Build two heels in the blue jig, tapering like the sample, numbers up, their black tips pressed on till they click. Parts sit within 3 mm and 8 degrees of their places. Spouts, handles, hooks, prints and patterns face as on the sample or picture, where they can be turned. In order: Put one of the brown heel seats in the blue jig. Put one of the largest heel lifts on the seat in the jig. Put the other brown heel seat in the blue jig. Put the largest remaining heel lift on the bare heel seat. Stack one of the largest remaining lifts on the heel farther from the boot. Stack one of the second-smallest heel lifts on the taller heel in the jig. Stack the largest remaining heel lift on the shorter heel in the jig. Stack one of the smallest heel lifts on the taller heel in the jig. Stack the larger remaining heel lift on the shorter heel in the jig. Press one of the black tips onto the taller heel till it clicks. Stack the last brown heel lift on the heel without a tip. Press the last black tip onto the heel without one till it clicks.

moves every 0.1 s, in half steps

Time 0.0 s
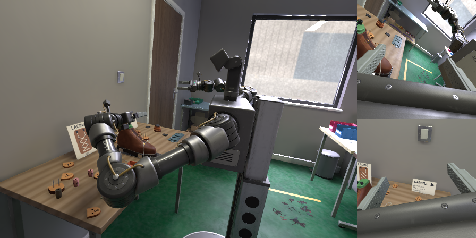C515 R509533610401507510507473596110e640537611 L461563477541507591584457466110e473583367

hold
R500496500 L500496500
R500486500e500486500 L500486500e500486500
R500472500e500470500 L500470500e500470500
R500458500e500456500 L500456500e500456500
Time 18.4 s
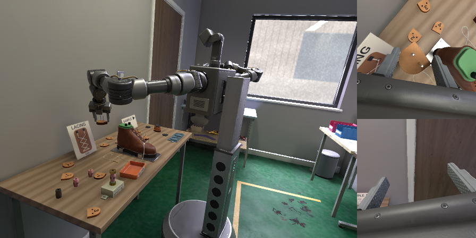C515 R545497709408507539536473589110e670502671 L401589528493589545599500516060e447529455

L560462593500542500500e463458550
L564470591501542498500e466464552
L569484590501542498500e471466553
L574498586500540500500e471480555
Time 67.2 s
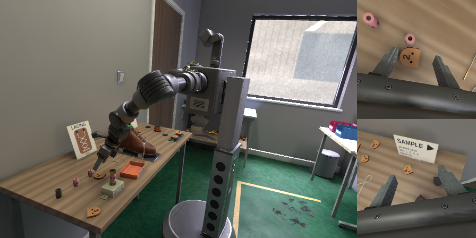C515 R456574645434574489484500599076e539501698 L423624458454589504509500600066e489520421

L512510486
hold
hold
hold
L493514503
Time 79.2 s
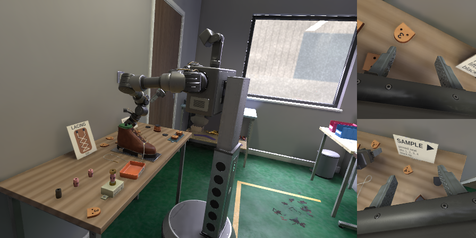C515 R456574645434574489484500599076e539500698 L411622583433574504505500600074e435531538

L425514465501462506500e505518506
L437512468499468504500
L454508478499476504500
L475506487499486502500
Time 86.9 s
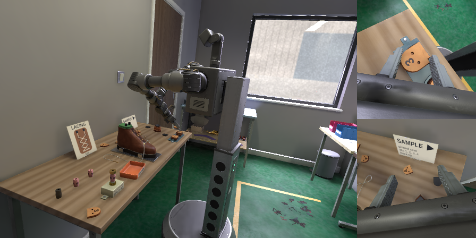C515 R456574645434574489484500599076e539500698 L517617623563572530543500410052e444529558

L548508501
L532512500
L514516500
L501516498
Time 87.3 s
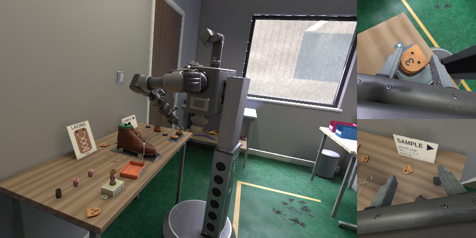C515 R456574645434574489484500599076e539500698 L522619623563572530543500410052e447532561

L500516500500500500508
L500516500
L500520500
L500520500
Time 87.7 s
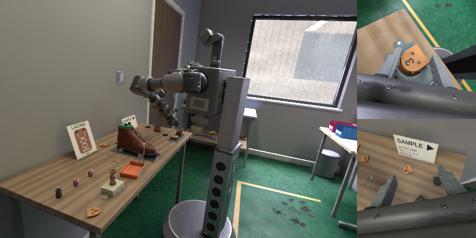C515 R456574645434574489484500599076e539500698 L522622623563572530543500410054e447535561

L500520500
L500514500
hold
hold
L501500498500500500515
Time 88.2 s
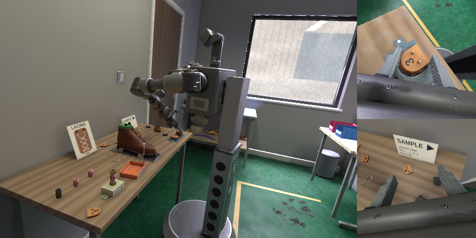C515 R456574645434574489484500599076e539500698 L522625623563572530543500410054e448537561

hold
hold
L500500500
L500498500
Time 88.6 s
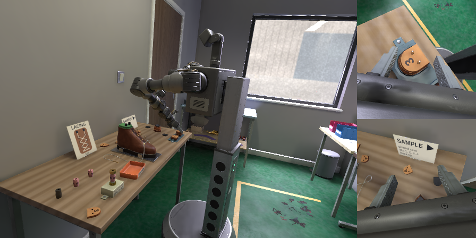C515 R456574645434574489484500599076e539500698 L522625623563572530543500410069e448537561

L496482499499498502500
L487466498499494502500
L466460496498486503500
L442466492497476505500e470464462
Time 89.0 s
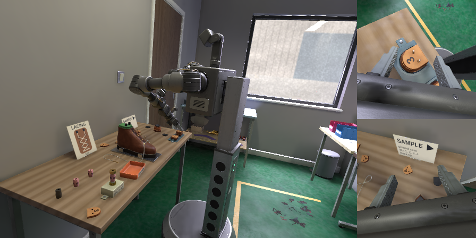C515 R456574645434574489484500599076e539500698 L519620623560573532547500412069e445533559

L424478486495468507500e467464453
L411484484494462508497
L409490483494460508500
L408492482493460507500
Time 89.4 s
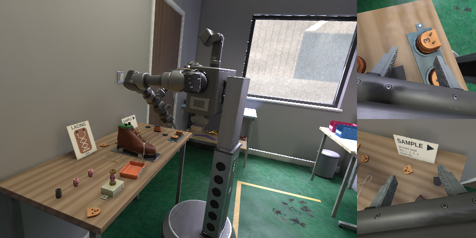C515 R456574645434574489484500599076e539500698 L505617620550576541564500423069e439527549

L409492481493462507500
L410492479493462507500
L411492477493460507500
L411494474491460506500
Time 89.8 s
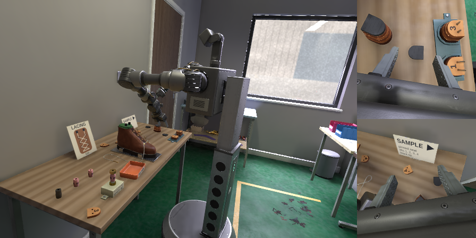C515 R456574645434574489484500599076e539500698 L485615616532581550584500446066e435523538

L412494473489460505500e487472462
L413494471491460503500e489472463
L415494468491460503500
L416496466491460503500
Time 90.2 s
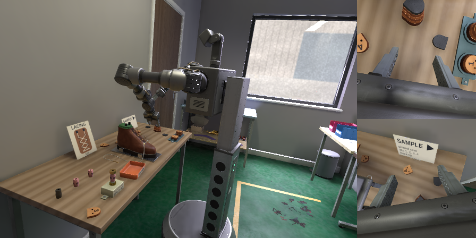C515 R456574645434574489484500599076e539500698 L468614610516585551596499471066e432518530

L420498461491462503500e491494457
L421498460491462503500e490504454
L423498456489460502500
L424500455489460502500
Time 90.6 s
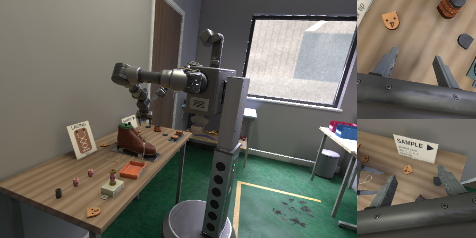C515 R456574645434574489484500599076e539500698 L452613602501588547600500497066e431517521

L425498453488460499500
L426502449488460499500
L428502445490460498500
L432502443491462499500
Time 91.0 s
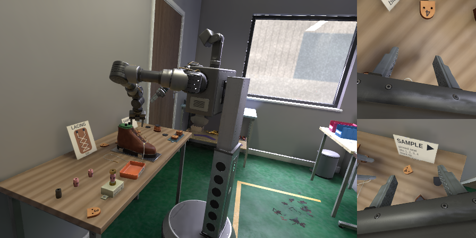C515 R456574645434574489484500599076e539500698 L438614592490591539597500524066e430515515

L433502442491462499500e499484473
L433504439490460498500
L437506437489460495500
L438506435492460494500
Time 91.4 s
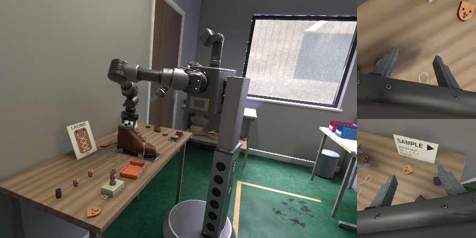C515 R456574645434574489484500599076e539500698 L425614581483594530587500549066e430513509

L440506432492460494500e501512457
L440508429492460494500e501520457
L443512428492460494500e501516467
L444516430492462494500
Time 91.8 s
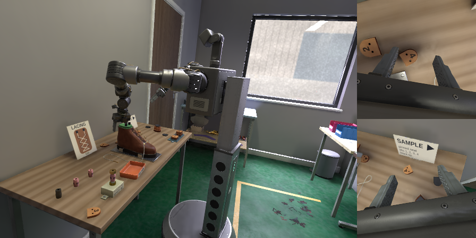C515 R456574645434574489484500599076e539500698 L413616567480596520571500571066e430516501

L445524428493462493500
L446532426494460491500
L450536429494462491500
L455536432495466494500
